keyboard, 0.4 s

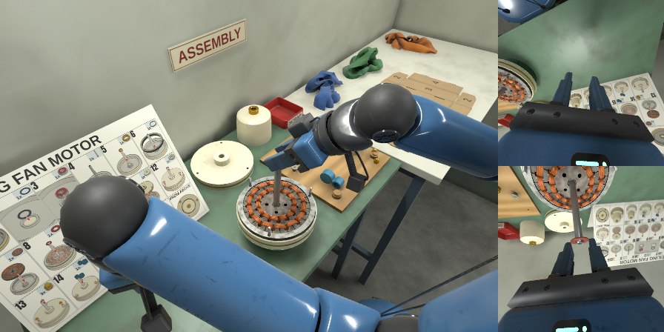R 43 386 409, -58 71 40, -56 0 -83, 31. L -150 442 192, -4 99 14, -96 0 -27, 34. Base. Camera 618, -2 71 71, 100 3 0

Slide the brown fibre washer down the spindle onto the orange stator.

R> d1 f21 x31
